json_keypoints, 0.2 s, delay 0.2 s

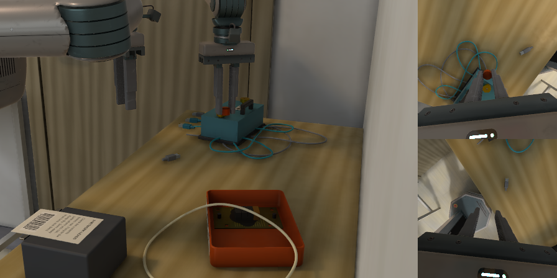R 363 169 142, 0 0 -100, 79 -61 0, 42. L 560 316 108, 1 -1 -100, -79 -62 0, 23. Base. Camera 944 -843 466, -32 88 -34, 94 35 2
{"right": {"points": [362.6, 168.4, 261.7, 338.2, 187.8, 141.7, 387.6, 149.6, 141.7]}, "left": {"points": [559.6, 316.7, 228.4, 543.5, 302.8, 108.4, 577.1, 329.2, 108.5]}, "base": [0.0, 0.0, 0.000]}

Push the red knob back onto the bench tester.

{"right": {"points": [362.7, 168.3, 261.7, 338.3, 187.7, 141.7, 387.7, 149.5, 141.7]}, "left": {"points": [547.8, 400.8, 240.5, 540.2, 394.4, 120.5, 555.9, 406.8, 120.5]}, "base": [0.1, -0.1, 0.000]}
